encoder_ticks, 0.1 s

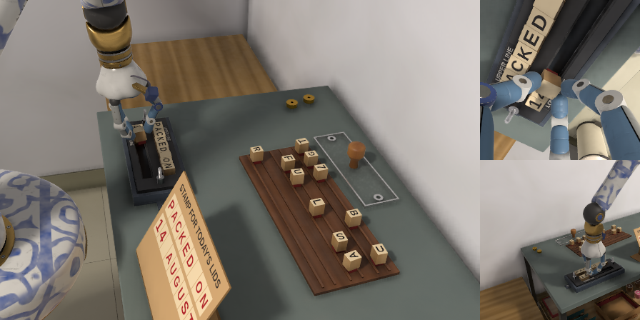R joints -21 35 37 118 -43 38 -93, 336 313 862, 10 -1 -100, -100 -1 -10, 16, tips 0 -29 147, 8 4 148, -9 4 147. Torso joints 526. Base. Camera 270 -631 1499, 23 76 -61, 96 -27 3
1815,2443,2474,3388,1562,2483,985,16,0,-29,147,8,4,148,-9,4,147,526,0,0,2048

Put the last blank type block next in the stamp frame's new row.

1822,2461,2479,3376,1570,2492,964,2,0,-23,145,6,0,146,-7,1,145,527,0,0,2048
